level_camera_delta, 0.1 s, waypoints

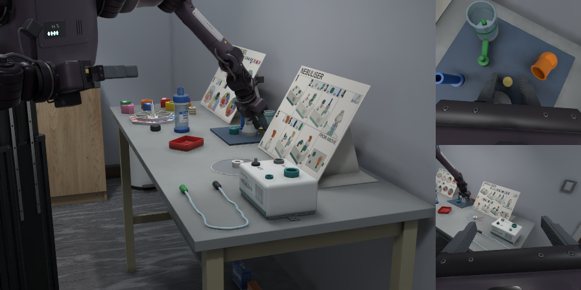R -194 155 1026, 71 7 70, 69 -26 -67, 110. L 148 478 1972, 39 86 34, 65 0 -76, 36. Base. Camera 1312, 0 27 96, 100 1 0

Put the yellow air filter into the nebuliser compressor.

R501500500500500500500 L500500500499501499478 B500500500
